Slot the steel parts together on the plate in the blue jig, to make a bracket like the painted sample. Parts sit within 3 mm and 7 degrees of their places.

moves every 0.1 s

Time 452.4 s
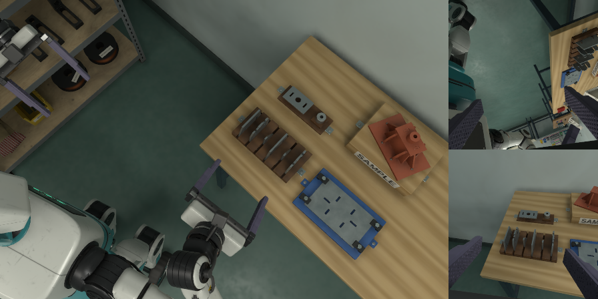C574 R512701289537561570578519441128e504718198 L402707345558566453575479563128e308712362

hold
B503500496
B511500484
B522499469
R502501501 B532499456
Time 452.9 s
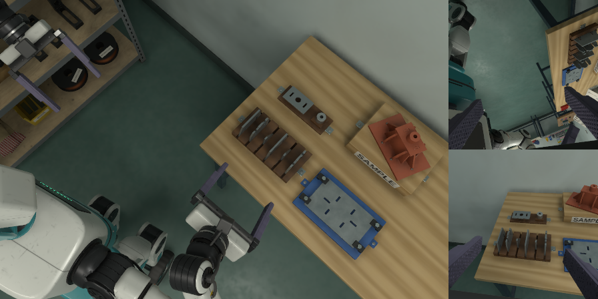C574 R517701286542561567574519436128e504718196 L411707349555566449579478558128e316712370

L503501501 B540498445
B546497436
R501501499 B549497431
B550497430
B548497433
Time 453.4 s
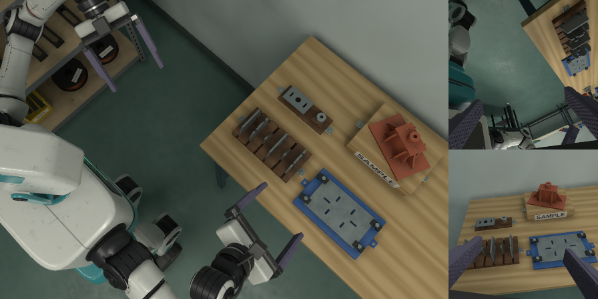C574 R536701271558561554556519419128e501718188 L450707358540566437591479536128e361712402

B544497439
B537498447
B529499459
R499499500 B519499473
B508500488
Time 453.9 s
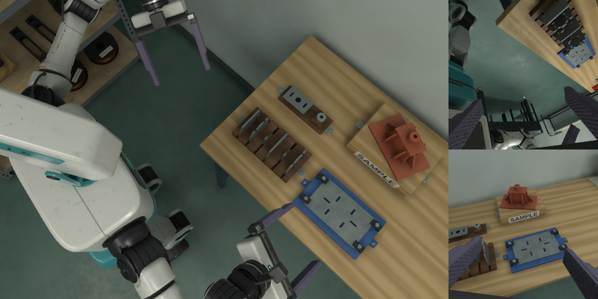C574 R547701259565561544542519411128e497718182 L476707359529566431596479521128e400712418

R499499501 L498499500
hold
hold
R501501500
hold
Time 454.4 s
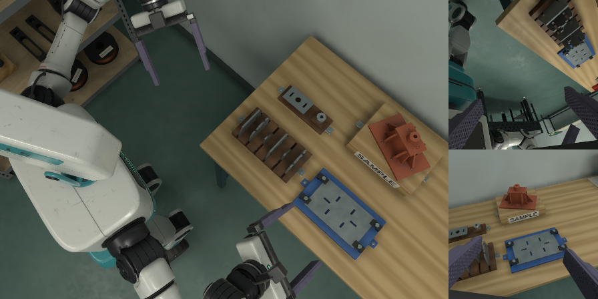C574 R546701259565561544542519411128e497718182 L475707359530566431595479521128e400712418

hold
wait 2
R501499502501500500500
R503498504503501500500
R504498506504501500500
R505497508506501500500
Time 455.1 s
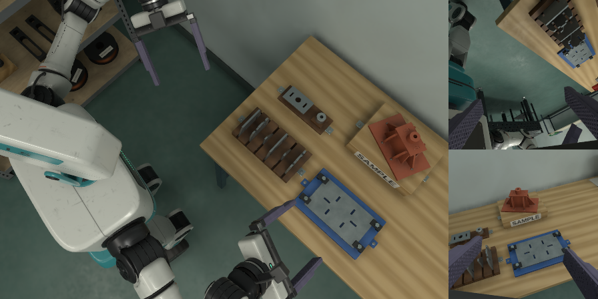C574 R547701261566560546541522412128e497718182 L475707359530566431595479521128e400712418

R506496510508502499500
R507495512509502499500
R508494514511501500500
R509493516512501500500e501506502
R510491518514501500500e503507503
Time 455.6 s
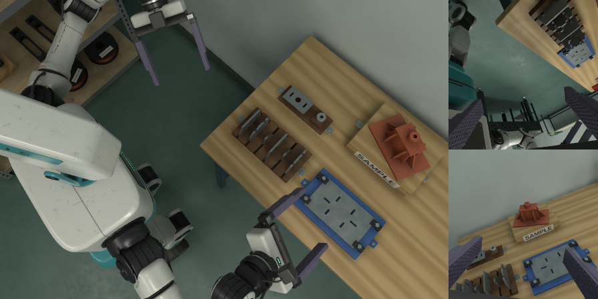C574 R552697269568549555539541417128e497720182 L475707359530566431595479521128e400712418

R509489520515501499500
R509490521516501500500
R508488523518500500500e501507502
R506486524519499501500e503509503
R504484525520498501500e502509502
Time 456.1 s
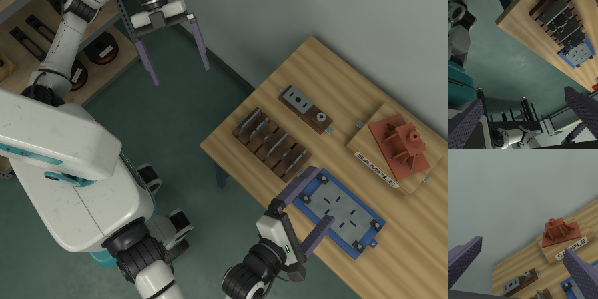C574 R556690282567529568538566435128e498723183 L475707359530566431595479521128e400712418

R502484526521496501500e501510502
R500483527522495502500e502511502
R496482528523494502500e503510504
R491481528523492503500e504512505
R487480527524489504500e503510505
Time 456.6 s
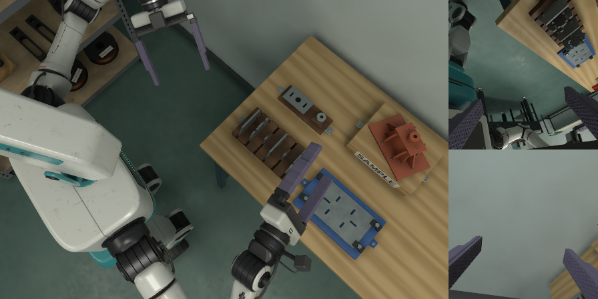C574 R554680297557499582539589474128e500728185 L475707359530566431595479521128e400712418

R483479527524487504500e504510505
R478480525523485504500e505511507
R475478522523484503500e506511509
R474477518522483502500e506508508
R475478514520483499500e507506508
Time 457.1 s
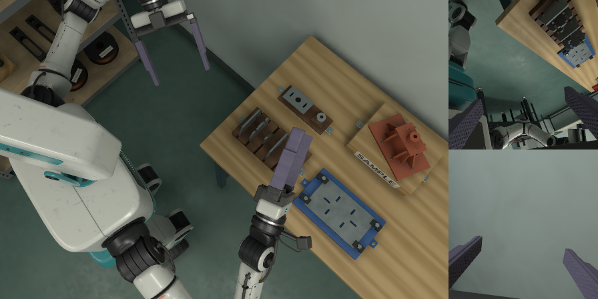C574 R542668309532464588533591525128e503733189 L475707359530566431595479521128e400712418

R479480510517485496500e508505509
R482485508512487492500e508502509
R485493508507489489500e508500508
R487502508502492488500e506500506
R489510510498493487500e506498506
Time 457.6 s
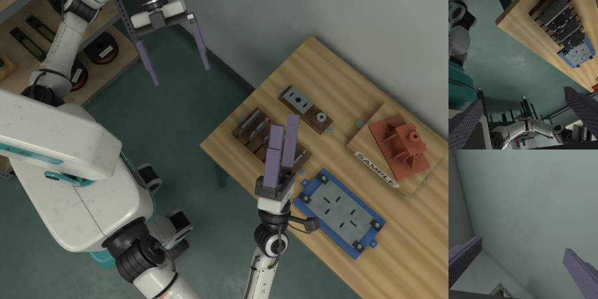C574 R533664314506448585540579546128e507734194 L475707359530566431595479521128e400712418

R491518513495494486500e506496505
R493526516492495486500e506496505
R494534517488495487500e506496506
R495542518485494488500e506496505
R497550518482494488500e506495505
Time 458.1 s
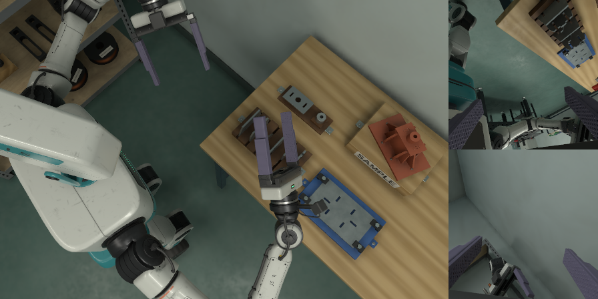C574 R529682324484468593555576536128e511733197 L475707359530566431595479521128e400712418

R497556517480495489500e506495506
R496559515478495491500e506496506
R494561512476494493500e508496509
R490561511474493494500e510495512
R484559509473493494500e512495516
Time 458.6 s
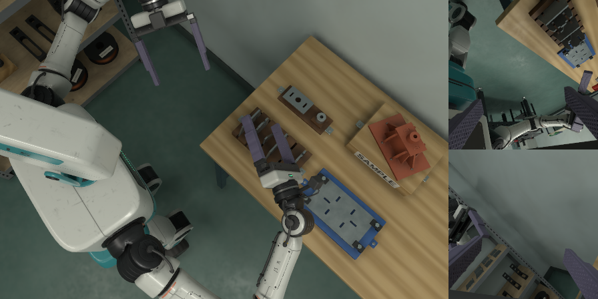C574 R525715331471514595564577509128e515731202 L475707359530566431595479521128e400712418

R479554507472493494500
R475545505473494494500
R475536503475495493500
R478530500477497492500
R483525498479499491500e512486521
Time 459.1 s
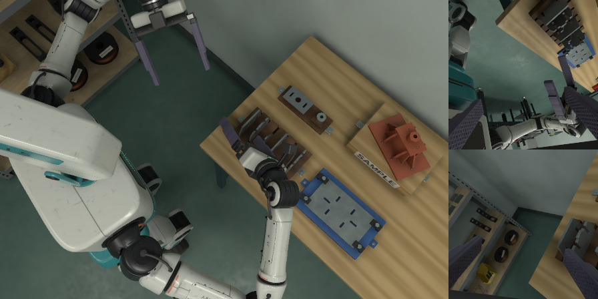C574 R512737333468559574573565480128e522727213 L475707359530566431595479521128e400712418

R489521496481501490500e511483521
R496517495482504489500e509483518
R502514494484506488500e508484519
R506510494486507488500e507483517
R510506494488508488500e505481516
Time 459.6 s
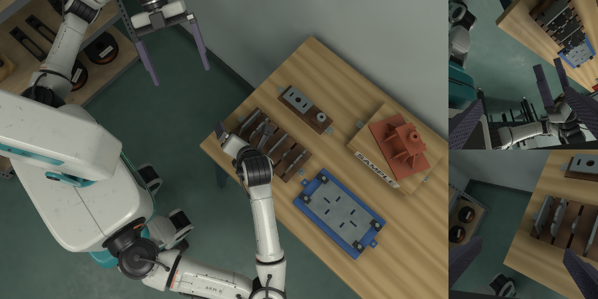C574 R512746330490584553581538455128e527718224 L475707359530566431595479521128e400713418

R512501494490508487500e504482515
R512500494492508487500e503484511
R513497495494508488500e502485510
R514495495495508489500e501485510
R513494495496508490500e500485510
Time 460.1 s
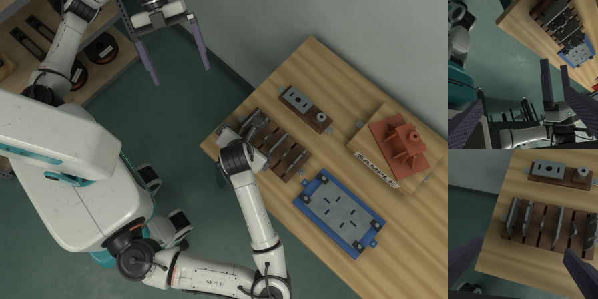C574 R520744327518589541578512439128e529709230 L475707359530566431595479521128e400712418

R511493496498507491500e499486507
R509494497499506492500
R508495497499505493500
R506495498499504495500
R504496499499502497500
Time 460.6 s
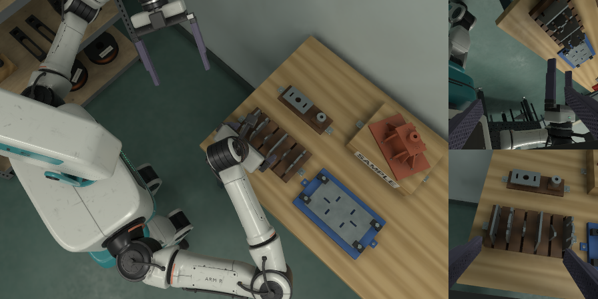C574 R524741325533587537573501431128e529704233 L475707359530566431595479521128e400712418

R502498500
R501499500500501499500
hold
R500500500500500500500
hold
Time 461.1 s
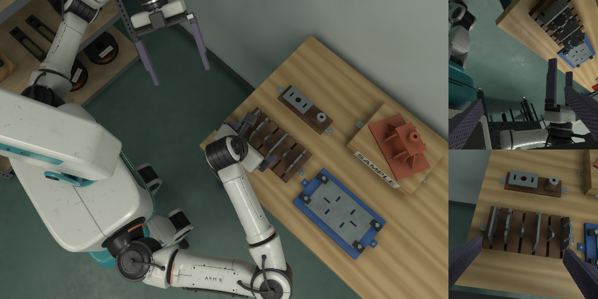C574 R525741325535587536572500431128e529703234 L475707359530566431595479521128e400712418

R501503501500500500463
R505513505
R509524510500500500460
R513535514
R514540516500499500460e502515506
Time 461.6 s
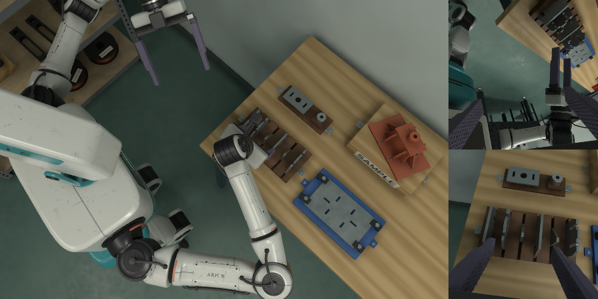C574 R529753330534587536572500431078e529708236 L475707359530566431595479521128e400712418

R512535514500499500460
R509524511501500500460
R505512506501500500471
hold
R500500500
hold
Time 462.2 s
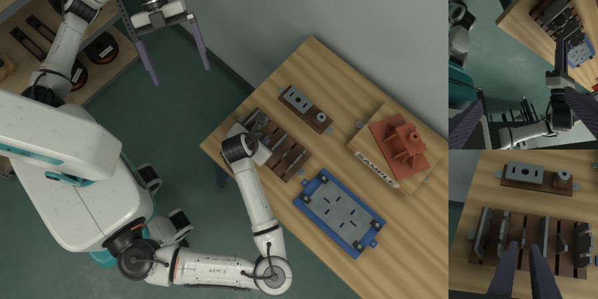C574 R532762334534587536573500431019e530712238 L475707359530566431595479521128e400712418

hold
R504509504
R508520508
R510528511
R512530513
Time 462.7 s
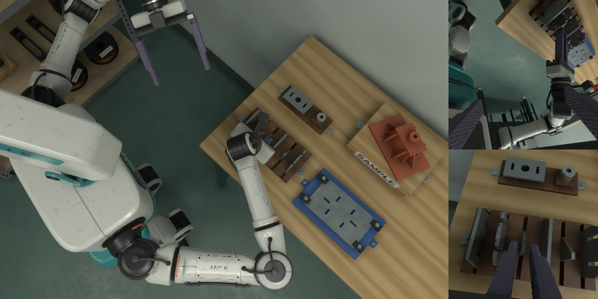C574 R536771338534587536573500431019e530716240 L475707359530566431595479521128e400712418

R511526511
R508520508
R504511504
hold
hold
R500499500500500500481
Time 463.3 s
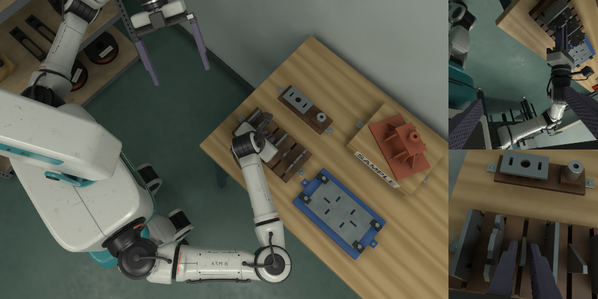C574 R539779341534587536573500431019e530721242 L475707359530566431595479521128e400712418

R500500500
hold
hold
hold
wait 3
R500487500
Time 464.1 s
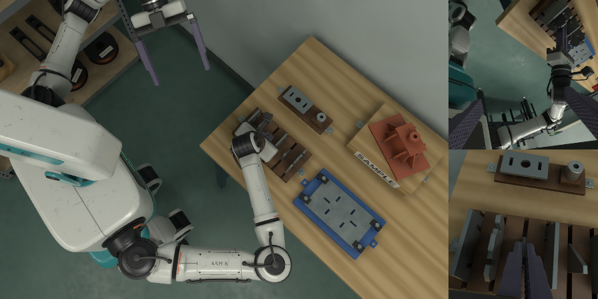C574 R539779341534587536573500431005e530721242 L475707359530566431595479521128e400712418

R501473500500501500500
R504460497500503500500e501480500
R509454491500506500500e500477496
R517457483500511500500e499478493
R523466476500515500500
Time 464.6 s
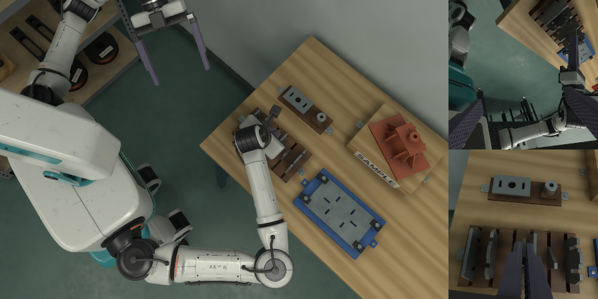C574 R543758337538587533565500424005e530711241 L475707359530566431595479521128e400712418

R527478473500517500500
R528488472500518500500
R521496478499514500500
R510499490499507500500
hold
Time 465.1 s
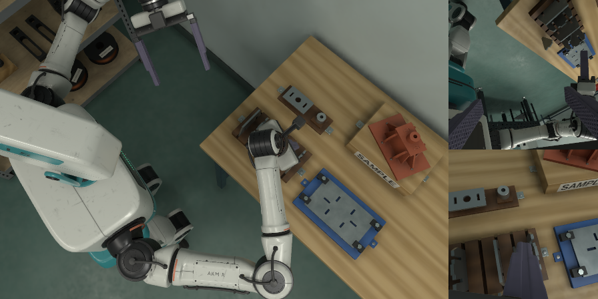C574 R555752325544587522544501410000e530708236 L475707359530566431595479521128e400712418

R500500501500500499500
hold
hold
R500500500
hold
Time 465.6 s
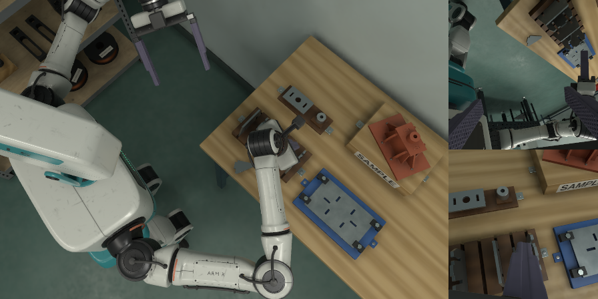C574 R555752325545587522544500410000e530708236 L475707359530566431595479521128e400712418

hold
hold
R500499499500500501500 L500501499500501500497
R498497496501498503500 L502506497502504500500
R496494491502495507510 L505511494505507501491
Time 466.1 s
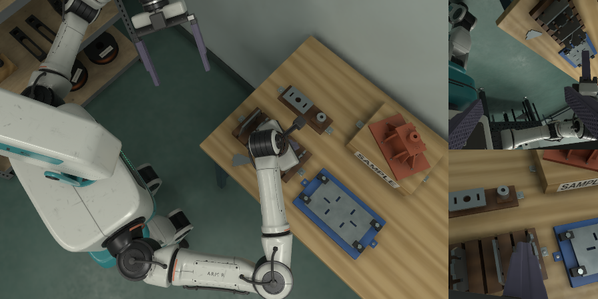C574 R554751324543587523545502411000e529708235 L475708359528567431596478518128e401712418

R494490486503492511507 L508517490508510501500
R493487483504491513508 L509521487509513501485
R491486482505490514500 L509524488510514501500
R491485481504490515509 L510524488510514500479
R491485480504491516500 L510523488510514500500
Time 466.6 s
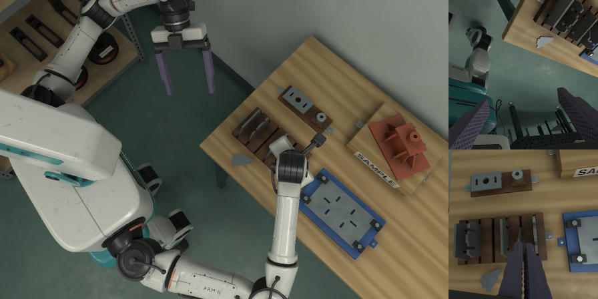C574 R551745316519592534556518419004e527709222 L480718353513577438598479494107e415711413

R491485480504492516507 L511523488510514500495
R491485480503492516500 L511524488511514499500e523494486
R490484480503492516503 L511524488511514498494e517488488
R490484480503493516500 L511523489510514498500e517490487
R490484479502493517500 L512523489510514497494e521496484
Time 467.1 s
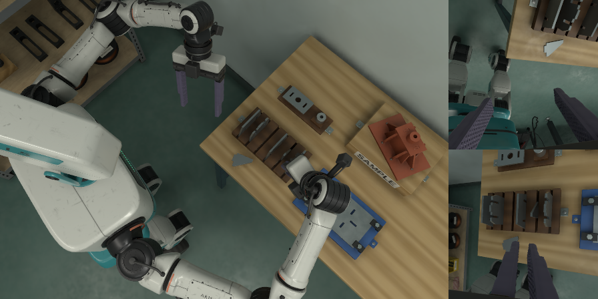C574 R546736305485590541559542431014e525709217 L486731346499588453591482464096e427707405

R490484479502493517500 L513524488510514497500e519498484
R489483479502494517505 L513524489510514497494e517494484
R489483479502495517500 L513523489510514496500e516495484
R489485480501495516500 L513523488510514495493
R490492486500497513500 L514524488509514495500
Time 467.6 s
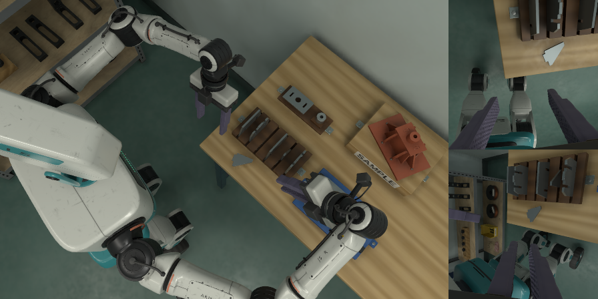C574 R539726292450576541548564440019e525709218 L493746339494596474574487434077e438706395

R490498493500498509500 L515524488509513494494
R494500497 L515524488509513493500
R497500499 L514524488509514493494
R499501500 L515524488508514493500
L516524487508514493494
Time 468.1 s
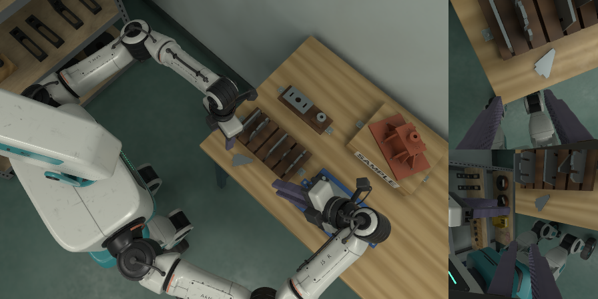C574 R536725290443572540544568441019e525710217 L502760333501600491553492415065e445708386

R501500501500500501500 L517525487508513492500
L517526487507513491493
L517526487507513491500
L517526487506512491500e507505488
L513524490504510493500
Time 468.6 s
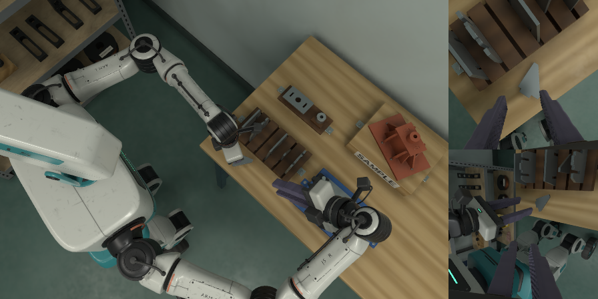C574 R536725290443571540543568441019e525711218 L510773326514599503531498405052e450712379

R500500500 L509519494503506495500
L505511497501503497500
L502504499500501499497
L500501501500500500497
L500500500500500500497
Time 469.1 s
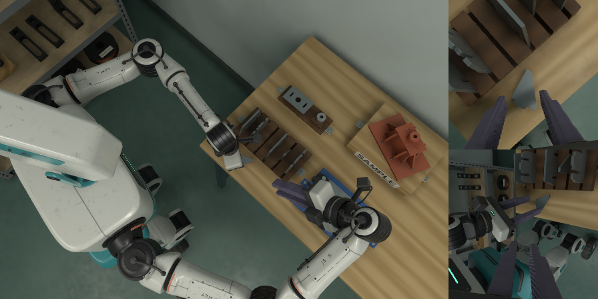C574 R536725290443571540543568441019e525711218 L514780324520598505523500403052e451714377

L500500500500500500497
hold
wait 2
L501507501
L503513502
L504514502
